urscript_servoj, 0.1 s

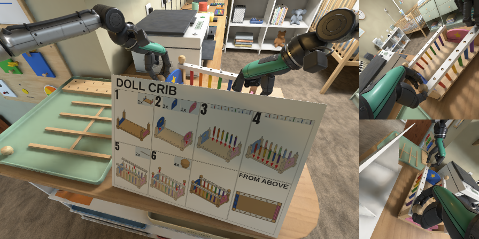R joints 108 45 -94 92 111 -57 -27, 558 -86 156, -2 0 -100, 36 93 0, 21, tips 15 28 124, 24 64 126, 6 65 126, -11 43 56, -22 42 51. L joints 110 50 -97 84 96 -52 -2, 646 195 160, 2 -1 -100, -82 57 -2, 18, tips 21 -31 124, 23 -66 125, 5 -61 124, -10 -43 56, -22 -42 51. Torso joints 188. Base. Head 11 34. Camera 171 18 455, 68 16 -71, 19 -98 -4
servoj([1.8824, 0.7927, -1.6356, 1.6098, 1.9366, -1.0023, -0.4628]) # right
rq_move(199) # right
set_thumb([0.015, 0.028, 0.124]) # right
set_index([0.024, 0.064, 0.126]) # right
set_middle([0.006, 0.065, 0.126]) # right
set_ring([-0.011, 0.043, 0.056]) # right
set_little([-0.022, 0.042, 0.051]) # right
servoj([1.9175, 0.8678, -1.6903, 1.4607, 1.6792, -0.9106, -0.0312]) # left
rq_move(207) # left
set_thumb([0.021, -0.031, 0.124]) # left
set_index([0.023, -0.066, 0.125]) # left
set_middle([0.005, -0.061, 0.124]) # left
set_ring([-0.010, -0.043, 0.056]) # left
set_little([-0.022, -0.042, 0.051]) # left
set_torso([0.188])
set_base([0.000, 0.000, 0.0000])
set_head([0.1992, 0.5994])

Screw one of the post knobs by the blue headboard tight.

servoj([1.8814, 0.7931, -1.6352, 1.6085, 1.9378, -1.0025, -0.4654]) # right
rq_move(240) # right
set_thumb([0.015, 0.037, 0.122]) # right
set_index([0.023, 0.060, 0.124]) # right
set_middle([0.006, 0.060, 0.124]) # right
set_ring([-0.011, 0.043, 0.055]) # right
set_little([-0.021, 0.041, 0.051]) # right
servoj([1.9169, 0.8650, -1.6905, 1.4598, 1.6787, -0.9093, -0.0335]) # left
rq_move(247) # left
set_thumb([0.015, -0.059, 0.112]) # left
set_index([0.021, -0.049, 0.119]) # left
set_middle([0.006, -0.053, 0.119]) # left
set_ring([-0.010, -0.044, 0.055]) # left
set_base([0.000, 0.000, -0.0001])
